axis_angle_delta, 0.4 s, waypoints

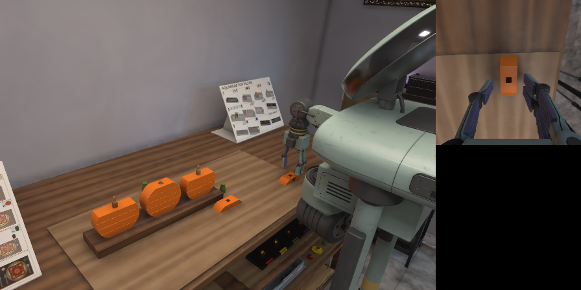R 531 -344 67, 0 0 -100, -100 3 0, 58. Base. Camera -35 686 654, 63 -66 -41, -71 -71 6

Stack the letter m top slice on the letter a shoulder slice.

position: 0.1 0.0 -3.7
base: 0.0 0.0 0.0
